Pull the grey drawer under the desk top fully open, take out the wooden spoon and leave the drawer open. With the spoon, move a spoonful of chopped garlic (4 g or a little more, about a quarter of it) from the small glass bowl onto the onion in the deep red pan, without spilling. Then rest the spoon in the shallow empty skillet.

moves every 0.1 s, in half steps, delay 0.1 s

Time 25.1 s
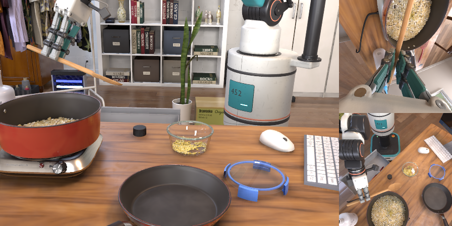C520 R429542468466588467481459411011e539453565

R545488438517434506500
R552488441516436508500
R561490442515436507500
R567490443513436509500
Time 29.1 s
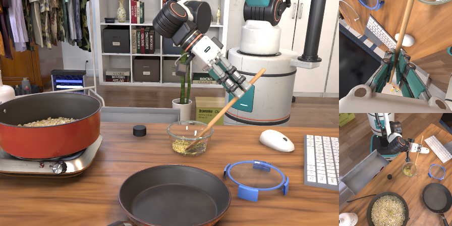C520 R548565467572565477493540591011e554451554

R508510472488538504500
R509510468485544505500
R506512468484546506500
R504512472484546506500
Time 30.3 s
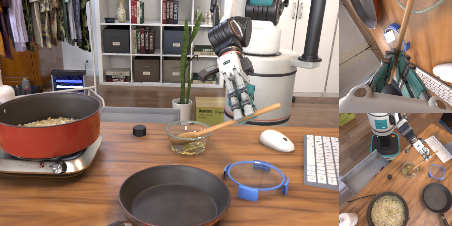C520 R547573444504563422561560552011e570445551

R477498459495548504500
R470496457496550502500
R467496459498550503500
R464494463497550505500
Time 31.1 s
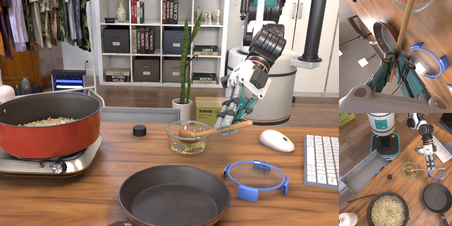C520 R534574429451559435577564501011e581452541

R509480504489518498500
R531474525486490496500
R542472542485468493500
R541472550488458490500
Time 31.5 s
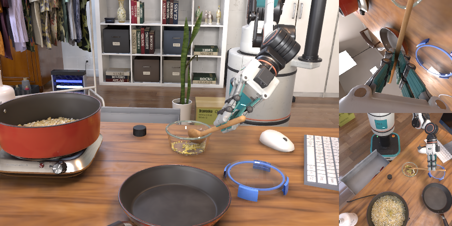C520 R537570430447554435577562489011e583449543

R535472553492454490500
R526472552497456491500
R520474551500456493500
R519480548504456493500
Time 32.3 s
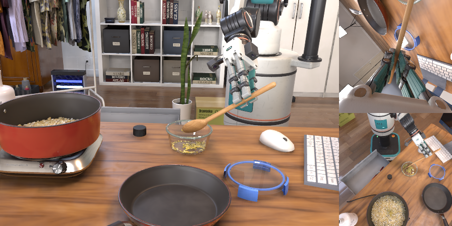C520 R549563450504558419573554543011e572438561

R518512516529462507500
R516518505536466507500
R515520503539470506500
R516522501539474506500
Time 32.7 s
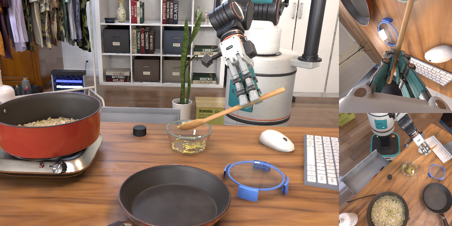C520 R552566453520573434557546568011e572437562

R515524503541476507500
R513522499542478505500
R511520498543482504500
R508518495544486502500
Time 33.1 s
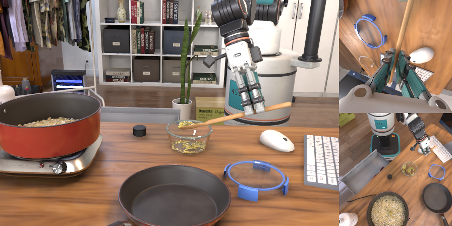C520 R556573453526591468539520590011e572443554

R505516492546488499500
R504510491547488494500
R502504489543490492500
R505498484528496501500
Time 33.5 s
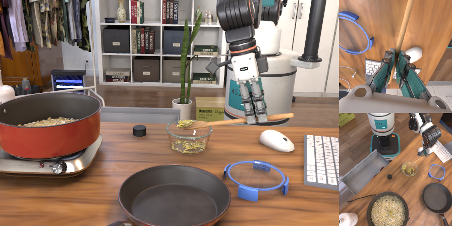C520 R557576451530595504530487594011e571455541

R510496480510500514500
R515498484502500523500
R514502490498502525500
R508504495498502518500
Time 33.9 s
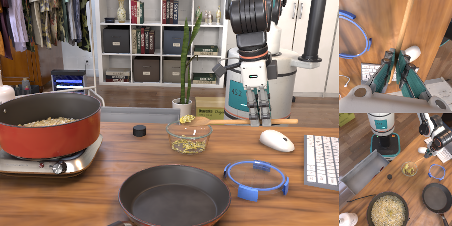C520 R559577447519597513531481593011e576457538

hold
hold
hold
hold
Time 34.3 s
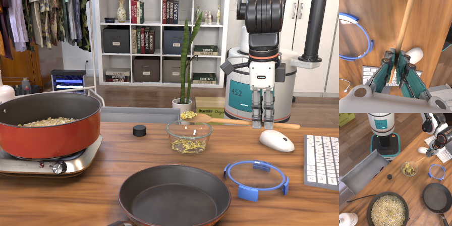C520 R560577446514598512533484593011e577457538

hold
R502496501
R503496502
hold
hold
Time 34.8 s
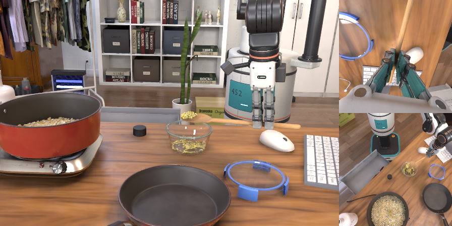C520 R560577446514598512533484593011e577456538

hold
R481488500501496503500
R461478498501492506500
R437470498501490506500
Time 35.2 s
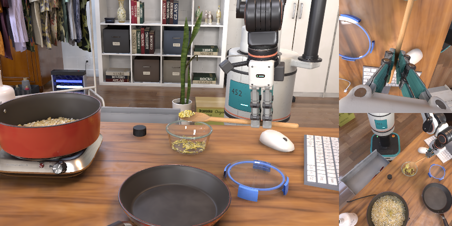C520 R556575446512598513531484594011e576457538

R418464495502486508500
R402458494503484509500
R396456492502482511500
R391456492501482513500
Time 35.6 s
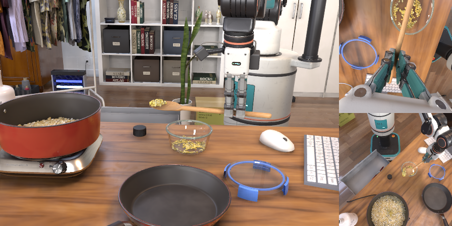C520 R535567444504599516520483597011e570459538

R390458493501482510500
R389466495500480507500
R386474493498482503500
R385482490492484502500
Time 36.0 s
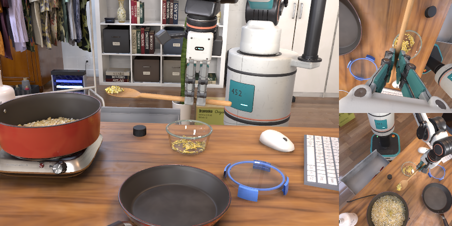C520 R514561442498599517508483598011e564463537

R384488487487486501500
R388492482481488500500
R394494479472492499500
R420494487463496491500
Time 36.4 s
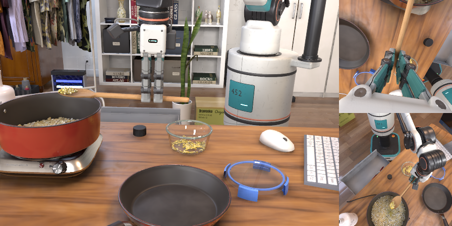C520 R486559437498600503498497600011e550473538

R450488496456498483500
R475486503452502479500
R488486504452504474500
R492486505454506475500
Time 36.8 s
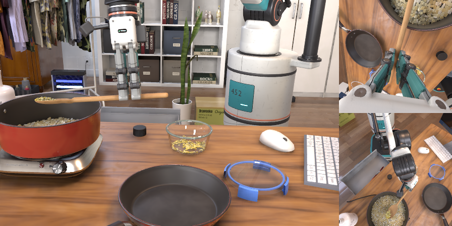C520 R479557436514595470501530595011e543466547

R491488506454510475500
R493490507453512477500
R494490506453512481500
R495490504451514483500
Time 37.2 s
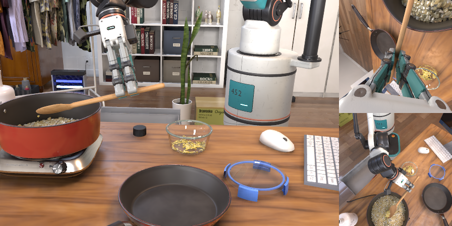C520 R477555437524576439515559579011e539461555

R494492506451516483500
R491494506453518484500
R492494505458516485500
R495494504465514487500
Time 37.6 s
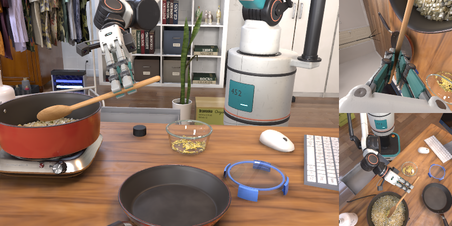C520 R475554438522547415532579552011e535462559

R498494503475510491500
R500496504486506496500
hold
hold
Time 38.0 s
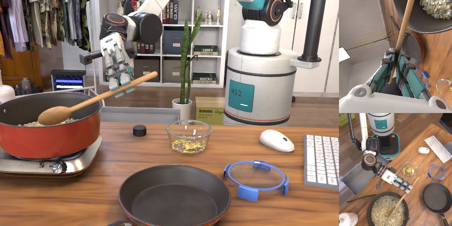C520 R475554438519536409538583540011e533464559

hold
R504492500510494507500
R510488499521490516500
R517484499534488524500
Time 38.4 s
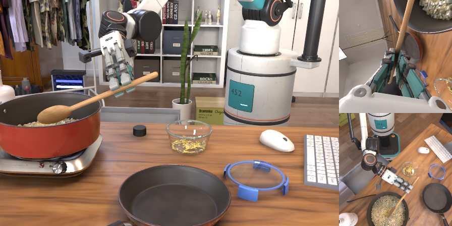C520 R475553438521544412531582548011e535461559

R522480502543488530500
R538472508546496528500
R556464517544508521500
R579458529528524504500
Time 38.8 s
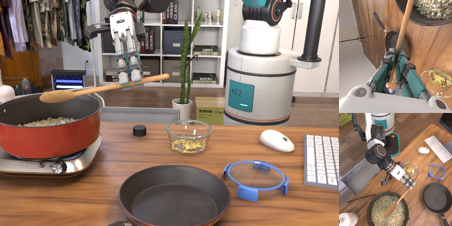C520 R484548439512573433516566574011e548449561

R594456535512538489500
R605462529505548482500
R607472514502552478500
R600486488499554476500
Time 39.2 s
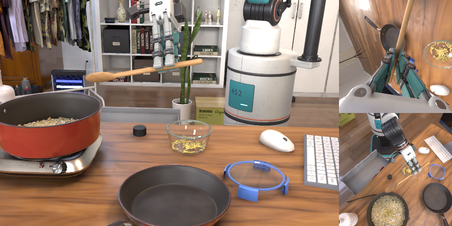C520 R506541445499577436548557567011e565435570

R588500466495556475500
R574516441492554476500
R562528426491552477500
R546538421489550481500
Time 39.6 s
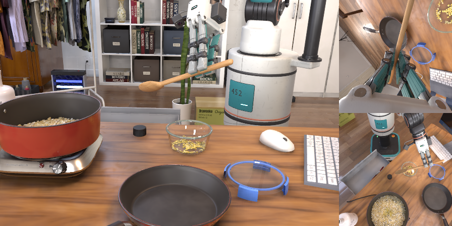C520 R521544435487575435576549542011e572434567

R533542431486548484500
R515534462488538490500
R501522491490528493500
R497508505493516496500
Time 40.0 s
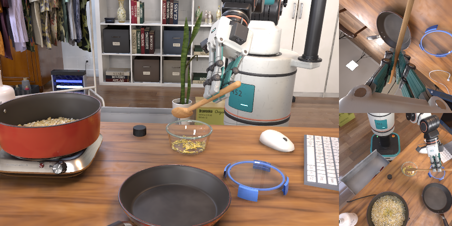C520 R527553422473571435590543508011e576442554

hold
hold
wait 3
R498498503
hold
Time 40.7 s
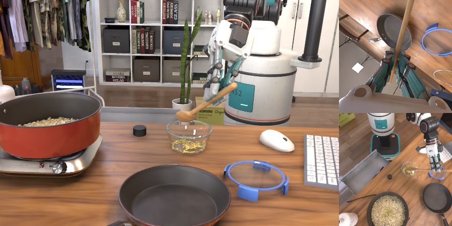C520 R527553422472571435591542506011e576442554

R498496503
hold
hold
R495518511497500498500
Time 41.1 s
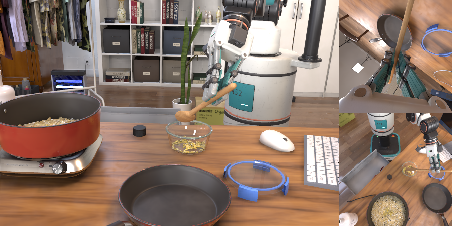C520 R526554423472571435591542506011e575442554

R490538520492500497500
R487546520491500496500
R487544516494502498500
R489536510497506501500
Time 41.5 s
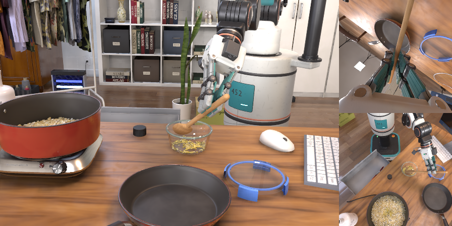C520 R524564426473567431591540503011e572446550

R489526502501510506500
R488520500505522515500
R488518497508536522500
R486516496508542524500
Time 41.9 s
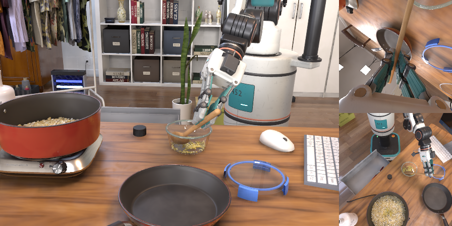C520 R521570426456566439587549490011e574451544

R483514496509544523500
R479510499509546515500
R476506501506548509500
R465500503505548508500
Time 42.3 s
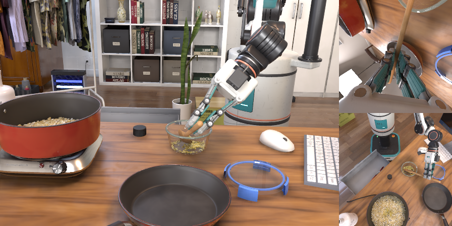C520 R516573425432563463573560466011e579460535

R456498505503548507500
R451496509501550506500
R449496512501550506500
R449496517502550504500
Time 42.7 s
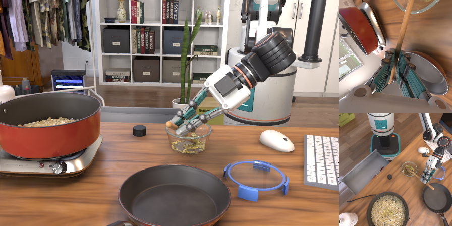C520 R506573426421560491554563444011e577471527

R448496521502550504500
R450496525502548504500
R458496525501546506500
R476490515498540506500
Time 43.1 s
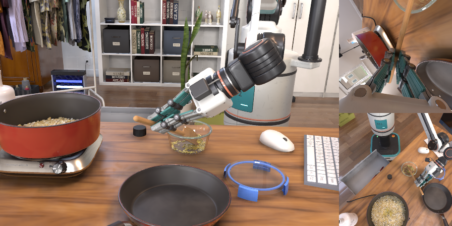C520 R495574430422558522529565430011e572486521

R498482499495526508500
R529478485489496510500
R553474477489468510500
R563470483487456509500
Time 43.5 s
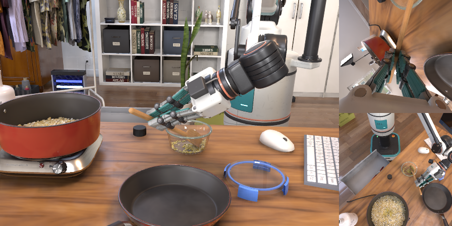C520 R498571428419555522522563426011e573488520

R563468491486454503500
R560468499488454500500
R558470502491454496500
R554478504494454494500
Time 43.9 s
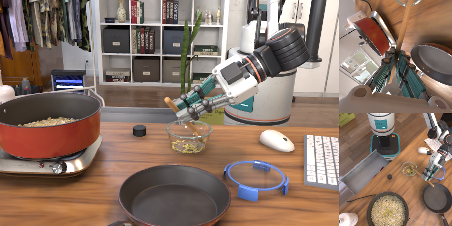C520 R512564426416552488546557432011e581468528

R550486504501452491500
R548496500508454488500
R544502498511456486500
R534508496515458481500
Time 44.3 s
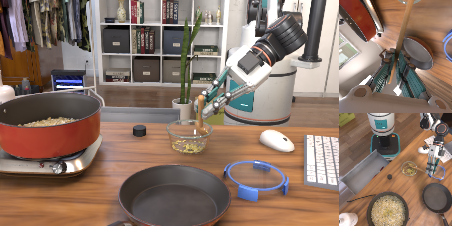C520 R524563426431559459572554457011e583453540

R522514492519462474500
R511518490522468469500
R506520487522472466500
R503522488523474465500
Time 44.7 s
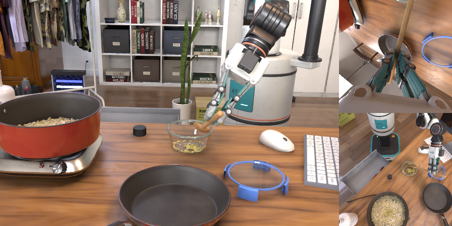C520 R528568423456578455590541485011e578450543

R503524488526476464500
R503524488524478463500
R501522491523480460500
R494518494520484458500
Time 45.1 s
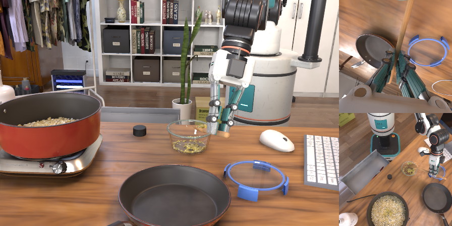C520 R528574420487593466599516505011e571457539

R493516493517488456500
R490510493515488455500
R489502495514490457500
R485496490513496475500
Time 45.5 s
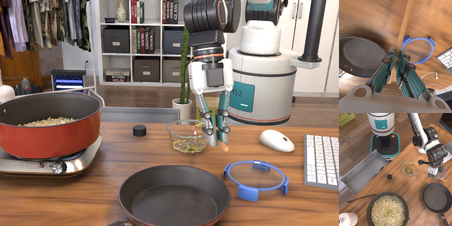C520 R526576418520595477598483514011e560470534

R485494483517500496500
R489498484521502509500
R494504487521502511500
hold
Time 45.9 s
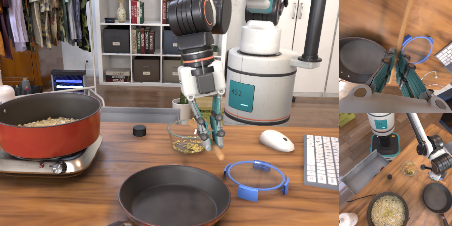C520 R524577414518598492598483511011e559483527

R500500500503500502500
hold
hold
R501496503
